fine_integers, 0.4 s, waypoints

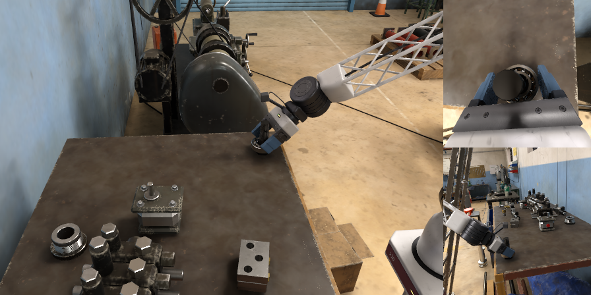R 657 -151 1107, 73 14 -67, 19 -98 0, 71. Camera 863 794 1737, -7 -82 -57, -100 8 1
65672,-15149,110702,-27909,-2646,-12370,7085

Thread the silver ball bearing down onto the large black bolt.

65680,-15149,110703,-27918,-2651,-12363,9385
